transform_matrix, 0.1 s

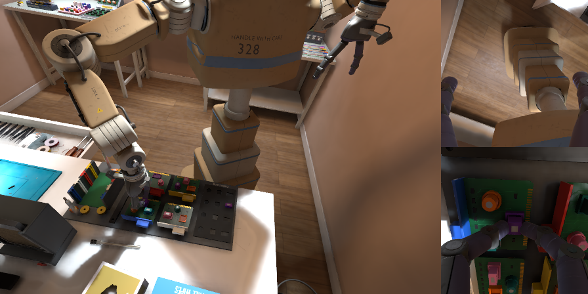R 296 -480 50, 0 0 -100, -86 51 0, 10, tips 0 -13 145, 0 13 146. L 281 144 438, 0 0 -100, 0 -100 0, 126, tips 0 75 146, 0 -74 147. Base. Camera 682 -431 689, -61 33 -72, 38 92 11
right matrix: -0.509 -0.861 -0.002 0.296 -0.861 0.509 0.002 -0.480 -0.001 0.002 -1.000 0.050; gripper: 0.010; thumb: 0.000 -0.013 0.145; index: 0.000 0.013 0.146
left matrix: 1.000 0.000 -0.002 0.281 0.000 -1.000 0.003 0.144 -0.002 -0.003 -1.000 0.438; gripper: 0.126; thumb: 0.000 0.075 0.146; index: 0.000 -0.074 0.147
base: 0.000 0.000 0.000

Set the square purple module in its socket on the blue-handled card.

right matrix: -0.509 -0.861 0.000 0.297 -0.861 0.509 0.002 -0.479 -0.002 0.001 -1.000 0.044; gripper: 0.000; thumb: 0.000 0.001 0.139; index: 0.000 -0.009 0.135
left matrix: 1.000 0.000 -0.001 0.281 0.000 -1.000 0.003 0.144 -0.001 -0.003 -1.000 0.438
